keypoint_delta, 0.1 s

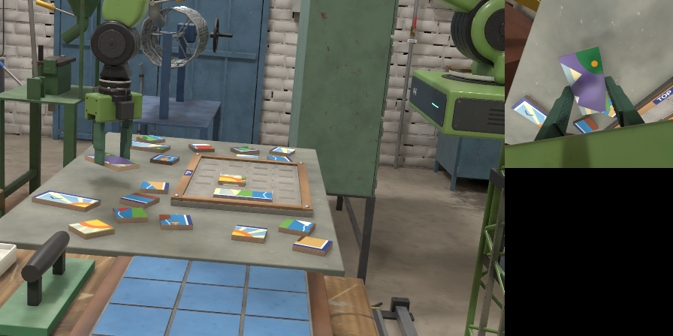R -262 356 1439, 0 100 0, 66 0 75, 54. Base. Camera 391, 2 24 97, 100 -8 0

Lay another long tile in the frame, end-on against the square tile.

R550494522499500516500500484 B500500500
